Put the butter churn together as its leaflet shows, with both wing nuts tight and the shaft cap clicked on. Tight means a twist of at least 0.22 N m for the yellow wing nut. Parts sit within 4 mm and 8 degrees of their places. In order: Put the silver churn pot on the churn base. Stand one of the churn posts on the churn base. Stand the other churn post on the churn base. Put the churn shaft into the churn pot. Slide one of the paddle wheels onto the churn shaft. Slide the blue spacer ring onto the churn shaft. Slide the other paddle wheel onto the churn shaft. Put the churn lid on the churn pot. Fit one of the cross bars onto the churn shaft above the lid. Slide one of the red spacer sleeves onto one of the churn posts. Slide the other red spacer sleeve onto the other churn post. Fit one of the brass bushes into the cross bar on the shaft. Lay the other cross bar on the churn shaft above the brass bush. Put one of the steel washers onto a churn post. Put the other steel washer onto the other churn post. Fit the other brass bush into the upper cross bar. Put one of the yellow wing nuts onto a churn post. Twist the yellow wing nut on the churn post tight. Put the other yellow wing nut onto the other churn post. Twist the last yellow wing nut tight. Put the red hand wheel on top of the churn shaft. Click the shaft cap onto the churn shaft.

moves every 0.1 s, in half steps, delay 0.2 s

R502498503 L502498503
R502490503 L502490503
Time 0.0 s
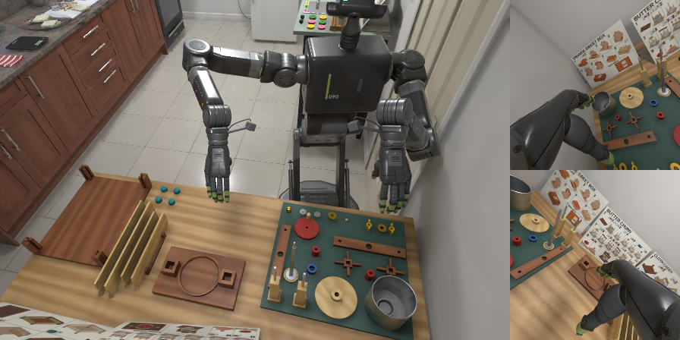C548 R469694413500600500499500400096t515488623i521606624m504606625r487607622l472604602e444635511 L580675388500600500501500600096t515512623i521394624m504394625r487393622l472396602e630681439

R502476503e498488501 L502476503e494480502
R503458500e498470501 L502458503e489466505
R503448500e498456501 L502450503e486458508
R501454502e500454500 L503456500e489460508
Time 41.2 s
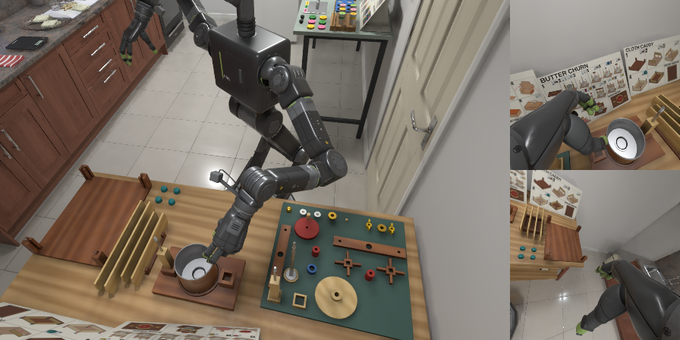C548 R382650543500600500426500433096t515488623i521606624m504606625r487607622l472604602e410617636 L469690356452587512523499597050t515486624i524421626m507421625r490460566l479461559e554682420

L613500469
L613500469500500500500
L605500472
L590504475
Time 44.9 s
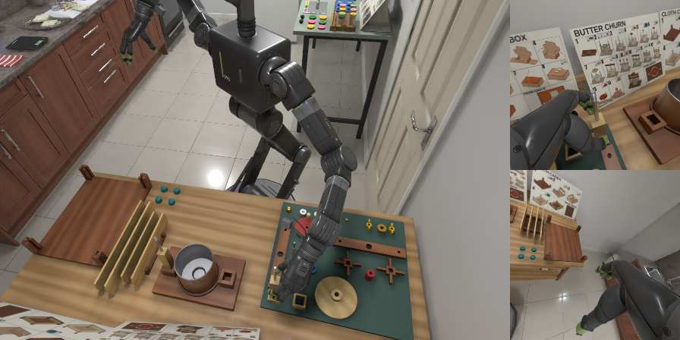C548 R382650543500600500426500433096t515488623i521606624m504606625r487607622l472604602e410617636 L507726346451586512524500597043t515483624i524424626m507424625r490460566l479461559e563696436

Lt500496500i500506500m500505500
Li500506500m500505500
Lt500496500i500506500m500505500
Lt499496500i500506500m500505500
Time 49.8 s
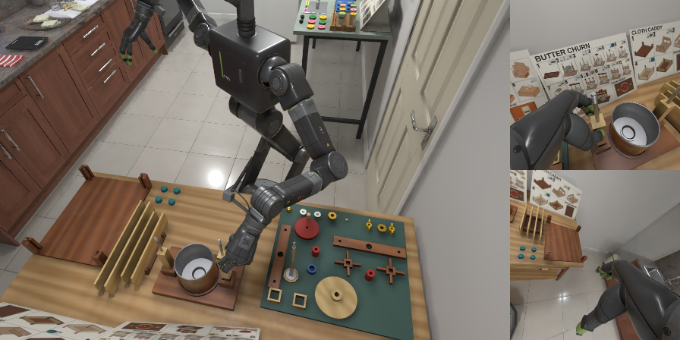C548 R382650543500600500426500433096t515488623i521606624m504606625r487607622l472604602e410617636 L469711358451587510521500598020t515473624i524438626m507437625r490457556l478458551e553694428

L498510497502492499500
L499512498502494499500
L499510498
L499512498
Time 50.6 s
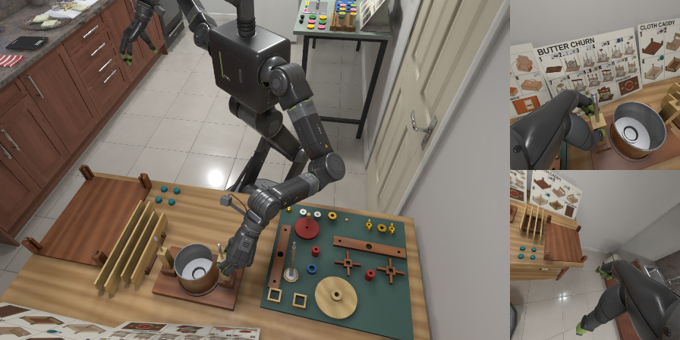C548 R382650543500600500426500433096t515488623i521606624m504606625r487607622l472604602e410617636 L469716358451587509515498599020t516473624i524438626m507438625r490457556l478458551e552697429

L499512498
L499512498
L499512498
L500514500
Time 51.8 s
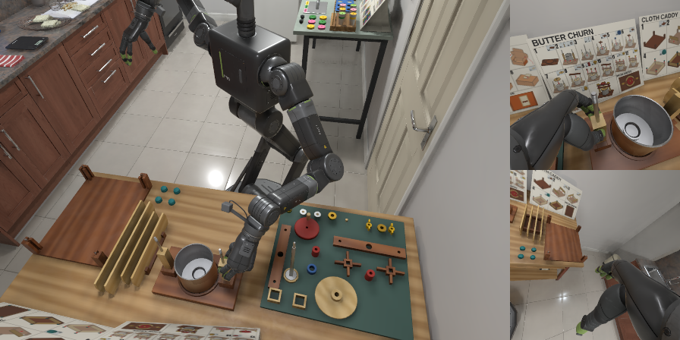C548 R382650543500600500426500433096t515488623i521606624m504606625r487607622l472604602e410617636 L469723358451587508515499599020t516473624i524438626m507438625r490457556l478458551e552699431

hold
Lt501486496i498508497m500506497
Lt501500500i500501500m501500500
Lt501501500i500499500m501499500
Lt500501500i500498500m500499500
Lt500501500i500498500m500498500
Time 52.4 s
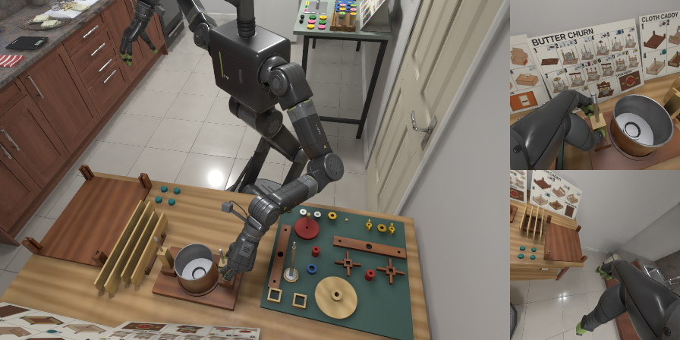C548 R382650543500600500426500433096t515488623i521606624m504606625r487607622l472604602e410617636 L469723358451587509515499599024t516475624i524437626m507436625r490457556l478458551e552699431

Lt500502500i500498500m500497500
Lt500508500i500490500m500491500r500500503l500501503
Lt499510500i500487500m500488500r500501504
Lt499507500m500491500r500502507l501502506
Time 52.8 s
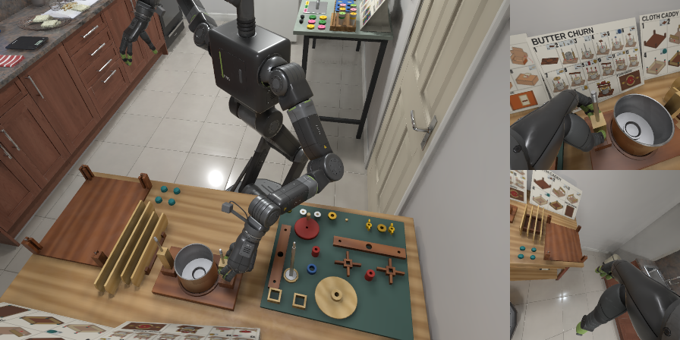C548 R382650543500600500426500433096t515488623i521606624m504606625r487607622l472604602e410617636 L469724358451587509515498599030t516478624i524433626m507432625r490457556l478459551e552699431

Lt499502500l501501503
Lr500500504
Li499500499r500500502l500500502
Lr500500502
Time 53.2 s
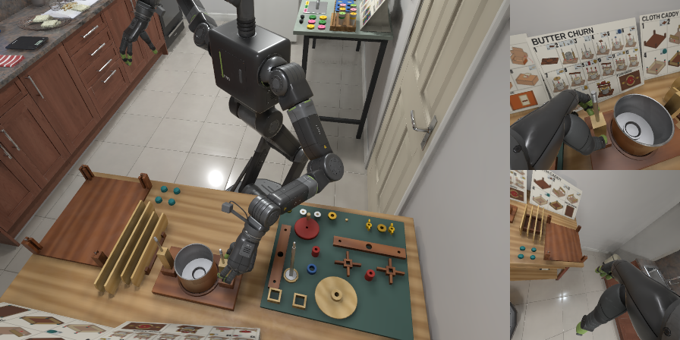C548 R382650543500600500426500433096t515488623i521606624m504606625r487607622l472604602e410617636 L469724358451587509515498599046t515484624i524422626m507423625r490459563l478460556e552699431

Lr500500502
L499498498r500500502l501500502
hold
L499490498
L498480501
L498460501
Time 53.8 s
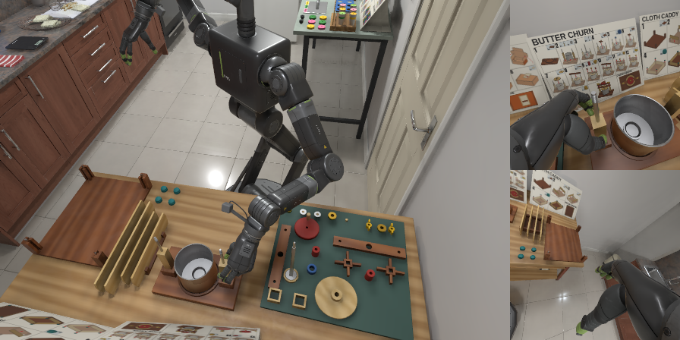C548 R382650543500600500426500433096t515488623i521606624m504606625r487607622l472604602e410617636 L469723358451587509515498599046t515484624i523423625m507423625r490459566l479460559e552699431

L497442500
L499424498
L499412498
L499410498
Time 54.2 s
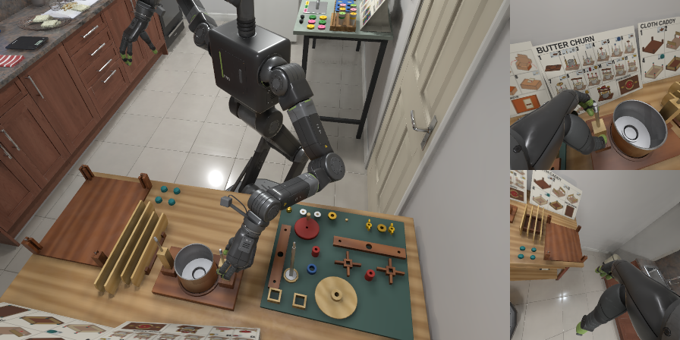C548 R382650543500600500426500433096t515488623i521606624m504606625r487607622l472604602e410617636 L469711358451587508514499599046t515484624i523423625m507423625r490459566l479460559e552696428

L497416500
L498432501
L500450500
L500470500
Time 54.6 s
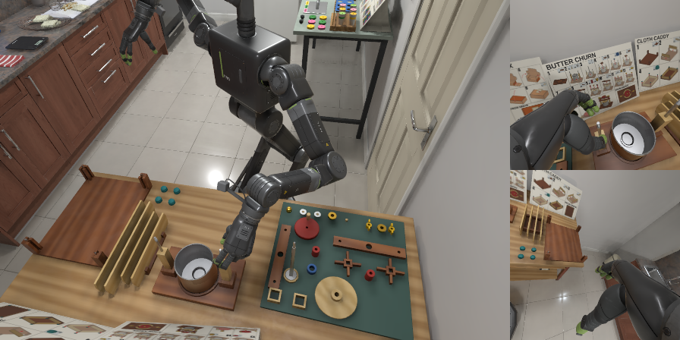C548 R382650543500600500426500433096t515488623i521606624m504606625r487607622l472604602e410617636 L469696358451587508514499599046t515484624i523423625m507423625r490459566l479460559e551689423

hold
L497496500
hold
hold
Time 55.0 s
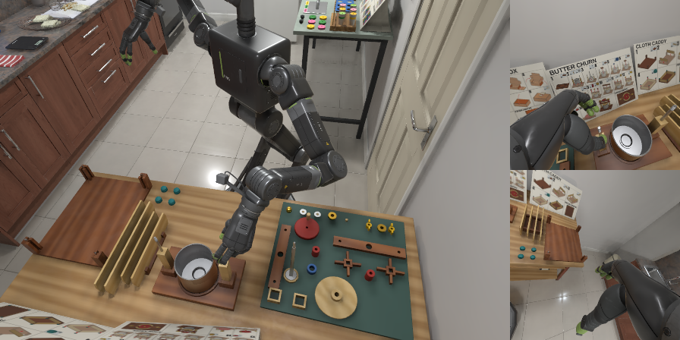C548 R382650543500600500426500433096t515488623i521606624m504606625r487607622l472604602e410617636 L469693358451587509515498599046t515484624i523423625m507423625r490459566l479460559e551688422

hold
Lt500503501i500496502m499504498
Lt500512501i497487502m498520487
Lt500521501i495481501m499528472
Lt501523499i495478498m500527458
Lt500517497i494485496m502514464
hold
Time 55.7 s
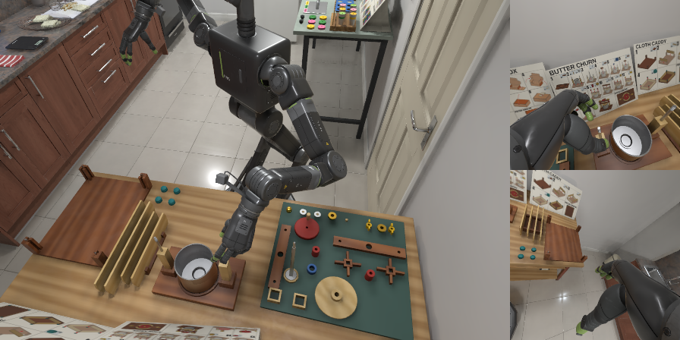C548 R382650543500600500426500433096t515488623i521606624m504606625r487607622l472604602e410617636 L469693358451587509515498599058t515500626i520406627m504448604r490459566l479460559e551688422

Lt500504499m500501492
Lm500500497
hold
hold
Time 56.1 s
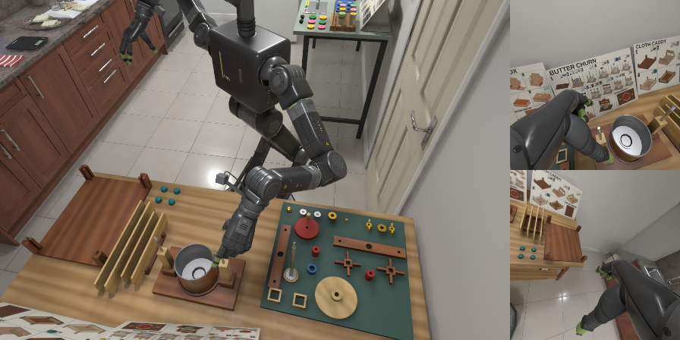C548 R382650543500600500426500433096t515488623i521606624m504606625r487607622l472604602e410617636 L469693358451587509515498599070t515512623i515399625m506456574r490459566l479460559e551688422

L507486500499500498500t500496501i500503500
L518476502499502496500t500491501i500508500
L542474504498502487500t500488501i500509500
L565482508498504480500t500487500i500506499
L587486509494504475500t500488500i500508499
